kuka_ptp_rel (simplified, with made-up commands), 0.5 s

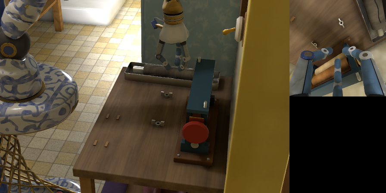R joints -18 27 -2 92 0 57 -8, 544 134 161, 7 0 -100, 91 40 6, 28, tips 0 -23 146, 18 11 146, -19 11 146. Torso joints 473. Base. Camera 726 -1081 840, -19 82 -55, 97 22 0

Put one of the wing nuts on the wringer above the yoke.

PTP_REL {A1 -5.57, A2 2.80, A3 -2.03, A4 5.93, A5 1.59, A6 -8.21, A7 16.45}
GRIP(28.6)
SET_thumb({thumb_x 0.0, thumb_y -0.2, thumb_z -0.3})
SET_index({index_x 0.3, index_y 0.0, index_z -0.6})
SET_middle({middle_x 1.3, middle_y -0.3, middle_z 0.6})
